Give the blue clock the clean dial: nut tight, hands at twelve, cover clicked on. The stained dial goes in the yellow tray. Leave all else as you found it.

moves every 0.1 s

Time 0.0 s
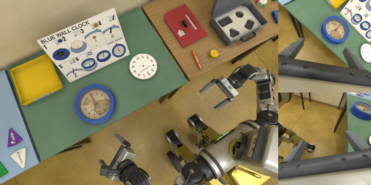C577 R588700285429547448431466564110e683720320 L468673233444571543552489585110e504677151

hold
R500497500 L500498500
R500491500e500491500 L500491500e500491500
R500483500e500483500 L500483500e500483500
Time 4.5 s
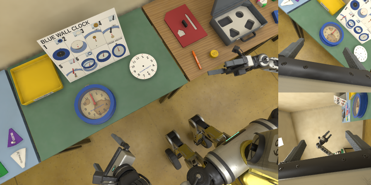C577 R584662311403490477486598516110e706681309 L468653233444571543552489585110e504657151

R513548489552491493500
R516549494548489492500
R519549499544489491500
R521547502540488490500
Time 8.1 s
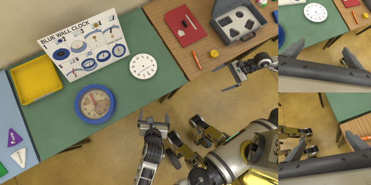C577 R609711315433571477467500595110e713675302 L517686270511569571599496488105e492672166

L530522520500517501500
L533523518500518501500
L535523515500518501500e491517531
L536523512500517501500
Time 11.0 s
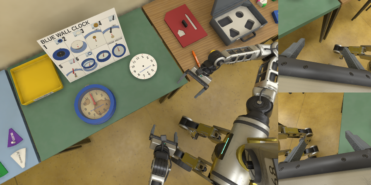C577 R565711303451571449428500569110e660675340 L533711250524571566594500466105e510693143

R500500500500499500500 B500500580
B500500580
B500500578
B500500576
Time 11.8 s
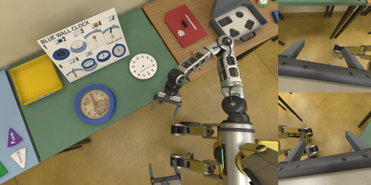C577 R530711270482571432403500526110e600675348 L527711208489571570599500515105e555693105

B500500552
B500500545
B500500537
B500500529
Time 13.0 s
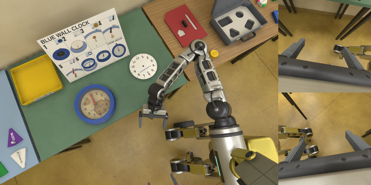C577 R515711253494571430400500508110e569675343 L522711192477571566594500533105e568693095

B541500501
B547500501
B553500500
B558500500
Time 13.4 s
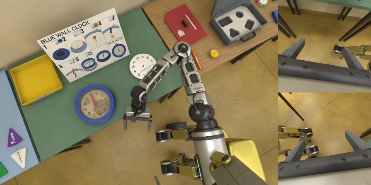C577 R497711251494571430400500508110e548675340 L505711189476571566594500533105e548693092

B562500501
B565500501
B567500501
B569500501
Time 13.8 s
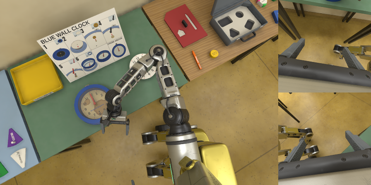C577 R465711246495571430400500508110e519675336 L473711185476571566594500533105e520693089

B570500501
B569500500
B568500500
B566500501
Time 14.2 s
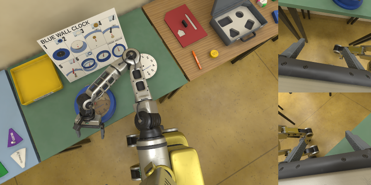C577 R438711242495571430400500508110e488675332 L446711182476571566594500533105e489693084

B563500501
B559500500
B554500500
B549500501
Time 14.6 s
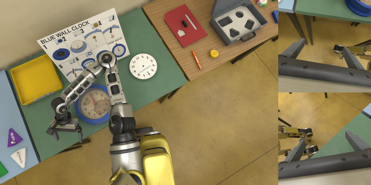C577 R408711238495571430400500508110e462675328 L416711177476571566594500534105e463693081

B543500501
B537500500
B530500500
B522500500
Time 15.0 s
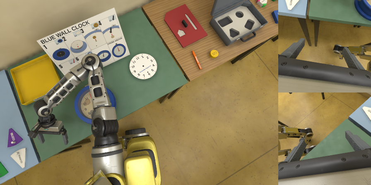C577 R391711236495571430400500507110e445675326 L399711175476571566594500534105e447693079

B514500500
B507500500
B502500498
B500500491
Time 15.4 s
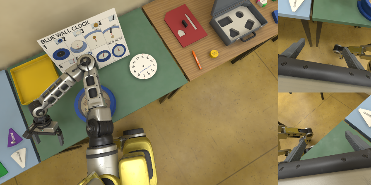C577 R387711235495571430400500508110e441675326 L396711175476571566594500534105e443693078

B499500481
B500500472
L500500501 B501500463
B501500455
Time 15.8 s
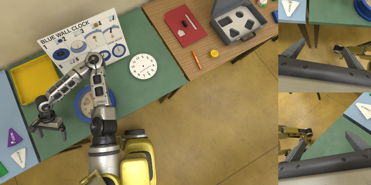C577 R390711241490571430401500514110e451675328 L394711180481571568596500527105e433693082

R500500501 B500500449
B500500442
B500500436
B500500431
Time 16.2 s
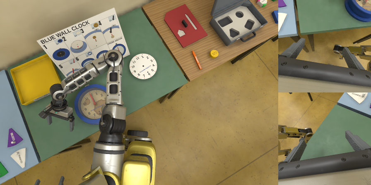C577 R400711258477571433406500533110e475675331 L392711197494571570600500508105e412693091

L500500501 B500500427
B500500424
B500500422
B500500420
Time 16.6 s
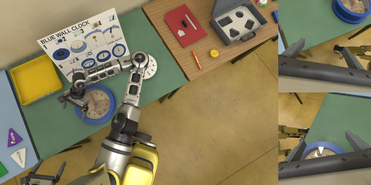C577 R413711272464571439414500551110e505675328 L393711215508571570599500488105e389694110

B500500420
B500500421
B500500423
B500500425
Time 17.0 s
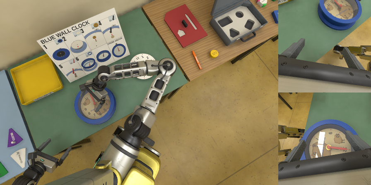C577 R433711286450571450429500571110e536674318 L399711235525571566593500464105e370694134

B500500429
B500500434
B500500440
B500500447
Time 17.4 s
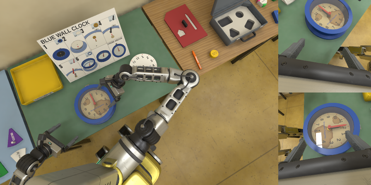C577 R455711294440571463448500585110e559674303 L410711252540571558582500443105e359694158

B500500454
B500500461
B500500469
L499500499 B500500478
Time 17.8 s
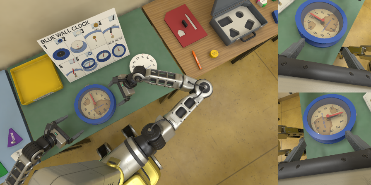C577 R466711297436571471459500591110e571675292 L417711260547571552575500433105e354694173

R499500500 B500500487
B500500495
hold
hold
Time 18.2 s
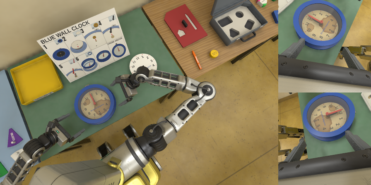C577 R468711297435571472461500592110e573675290 L418711262548571551573500432105e354693176

R497506502500500500495 L498506503
R494515505 L496514506
R489527508 L493526512
R485536510 L492535516
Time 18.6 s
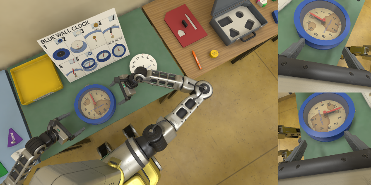C577 R466718299435571472461500592105e570678293 L416717265548571551573500432105e355696176

R483535504500500501500 L499535516
R485529497 L507529513
R488520494498500499500 L509520510502500501500
R491512496495500497500 L506512507504499504500
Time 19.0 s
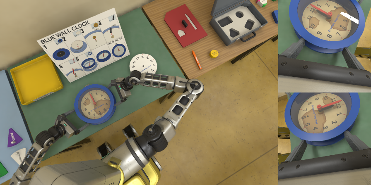C577 R459731299435570471461502592105e565686297 L418730271548571552573501431105e357703180

R496507498491500495500 L503507504507499508500
R500504499487500494500 L501503501510500511500
R500501499491500496500 L500501500507500507500
R499499499496501499500 L500499500503501503500
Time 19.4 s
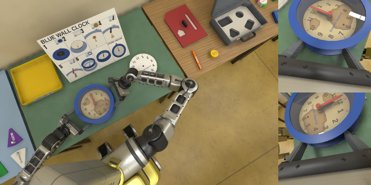C577 R458733299440570461461516591105e561690300 L419732271539570560573517433105e358705179

hold
hold
R499499499504500501500 L500498500497501497500
R499496499508500503500 L501496500494501493500
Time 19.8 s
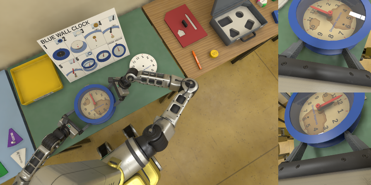C577 R458733298439570463461514591105e561689299 L419732271541570558572514433105e358705179

R499494500510501505500 L501494501493500492500
R499493501510501505500 L501493500493500492500
R500490500506500503500 L500490500496500495500
R499485499 L499485499
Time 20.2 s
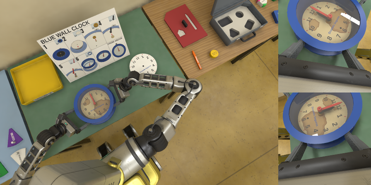C577 R458729299435570472461500592105e564687298 L419729272548570552573500432105e357703181

R494477497500499500500 L495477496
R486471493500498500500 L488471491500498500500
R472479486500496500500 L476480482500496500500
R460492480500495500500e458517522 L465492475500495500500
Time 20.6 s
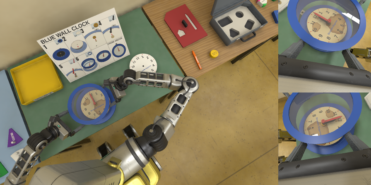C577 R451719296436571471458500591105e558688302 L413719267547571553575500434105e355697176

R455499478500494500500 L461499472500494500500
R454499477500494500500 L461500471500494500500
R454500477500494500500 L461500471500494500500
R454500477500494501500 L461500471501494500500
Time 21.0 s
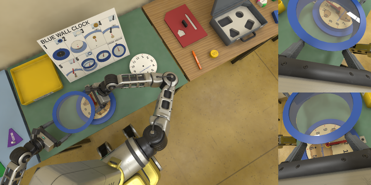C577 R431719286439571465451500587105e535695311 L395719255542571557581499441105e356686153

R454500477500494501500 L461500471501494500500
R454500477500494500500 L461501471500494500500
R454500477500494500500 L461501471500494500500
R456502478500494501500 L463503473500494500500
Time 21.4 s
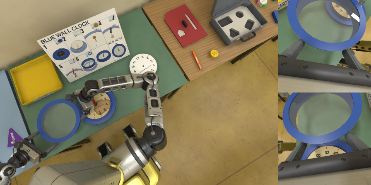C577 R410719277442571460443500582105e511698312 L378719242537570560586499448105e363671137

R467513483500495501500 L472513479500496501500
R478524489500497500500 L481525486500497501500
R489531495 L491532493
R497531498 L497532498
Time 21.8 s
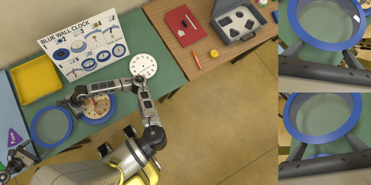C577 R400728272444571457439500579105e500702308 L369728236534571562588500452105e365666135

R500524500500500501500 L500525500
R501515500 L501516499
R502505501 L500506498
R503498503 L498499497
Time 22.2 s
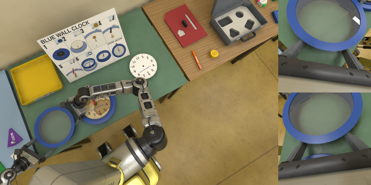C577 R400735272444571457439500579105e501706307 L369735235534571562588500452105e364669136

R506493505 L496493493
R508488507 L495488490
R509481507 L495481490e508490492
R508477506 L496477492
